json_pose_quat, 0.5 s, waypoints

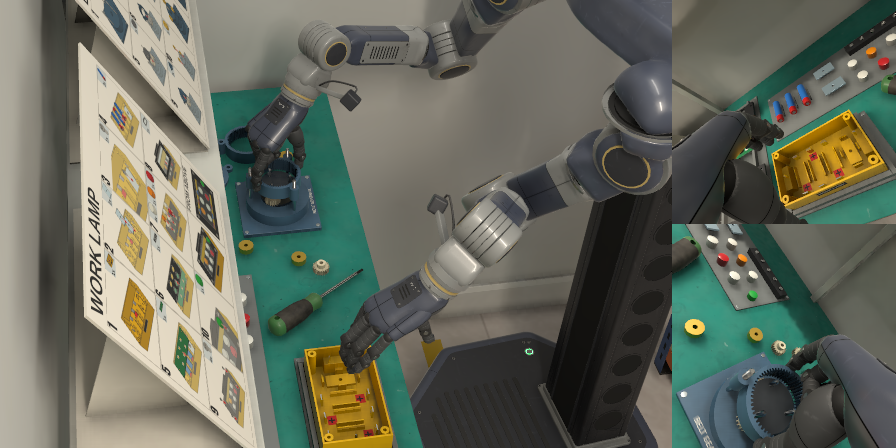R 474 -216 860, -1 0 -100, 91 42 -1, 51, tips 16 2 125, 15 91 126, 6 45 63, -10 44 55, -22 42 51. L 426 247 939, 0 0 -100, -100 0 0, 96, tips 15 12 123, 21 -106 124, 4 -106 125, -13 -107 122, -28 -104 102. Base. Camera 794 1168 2146, -21 -68 -70, -96 27 3
{"right": {"position": [0.474, -0.216, 0.860], "rotation": [0.004, -0.539, -0.842, 0.001], "gripper": 0.051, "thumb": [0.016, 0.002, 0.125], "index": [0.015, 0.091, 0.126], "middle": [0.006, 0.045, 0.063], "ring": [-0.010, 0.044, 0.055], "little": [-0.022, 0.042, 0.051]}, "left": {"position": [0.426, 0.247, 0.939], "rotation": [0.001, 0.707, -0.707, 0.000], "gripper": 0.096, "thumb": [0.015, 0.012, 0.123], "index": [0.021, -0.106, 0.124], "middle": [0.004, -0.106, 0.125], "ring": [-0.013, -0.107, 0.122], "little": [-0.028, -0.104, 0.102]}, "base": [0.000, 0.000, 0.000]}

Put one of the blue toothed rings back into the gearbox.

{"right": {"position": [0.473, -0.216, 0.833], "rotation": [0.003, -0.539, -0.842, 0.001], "gripper": 0.036, "thumb": [0.017, 0.021, 0.125], "index": [0.016, 0.073, 0.126], "ring": [-0.010, 0.043, 0.056]}}
